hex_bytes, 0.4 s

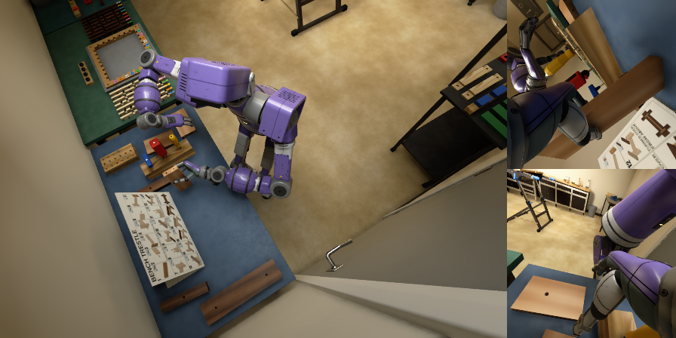R -460 1181 722, -11 96 25, 95 3 31, 96, tips 15 -12 123, 21 106 124, 4 106 125, -12 107 122. L -448 1165 419, -87 0 -49, 49 -7 -87, 13, tips 15 -24 124, 21 -52 126, 3 -52 125, -12 -51 122. Base. Camera 2111, -6 93 36, 100 6 0

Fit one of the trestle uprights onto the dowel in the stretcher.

A2D85EB3A8668B25D7000800800800800800800800800800800800800800800800800800800FF8800800800800800800800800800800800800800800800
